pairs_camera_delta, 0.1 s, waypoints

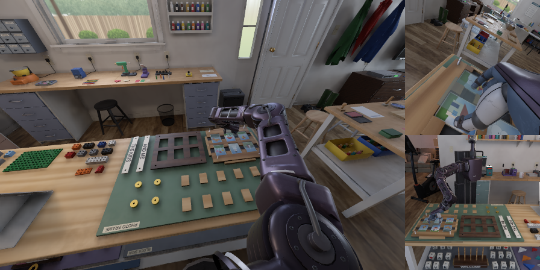R 164 -21 782, 4 53 85, 99 -16 6, 35, tips 13 6 105, 13 71 105, 5 37 57, -8 34 52, -18 34 46. Base. Camera 565, 0 -76 -65

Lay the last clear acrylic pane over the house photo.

position x=+0 y=+17 z=+14 grip=-14 thumb thumb_x=+0 thumb_y=+4 thumb_z=+0 index index_x=+1 index_y=-4 index_z=+0 middle middle_x=+0 middle_y=+0 middle_z=+0 ring ring_x=+0 ring_y=-1 ring_z=+1 little little_x=+0 little_y=+0 little_z=+0 | base forward=+0 left=+0 turn_left=+0.0
